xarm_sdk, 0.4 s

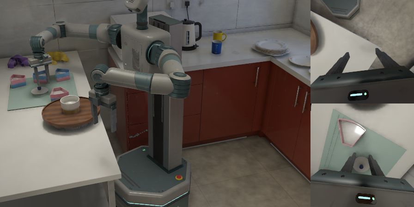R 528 -395 106, 0 1 -100, 100 -6 0, 50. L 544 372 180, 0 0 -100, -26 97 0, 104. Base. Camera 1265 1701 1104, -53 -70 -48, -79 61 0
right.set_servo_cartesian([528.0, -394.7, 106.3, 179.9, -0.3, 86.4])
right.set_gripper_position(330)
left.set_servo_cartesian([544.0, 371.9, 180.2, 180.0, 0.0, -165.1])
left.set_gripper_position(693)
base.move(0.0, 0.0, 0.0)

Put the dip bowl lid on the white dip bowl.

right.set_servo_cartesian([530.3, -477.5, 76.0, 180.3, 0.1, 86.3])
left.set_servo_cartesian([544.0, 371.6, 180.2, 180.0, -0.1, -165.1])
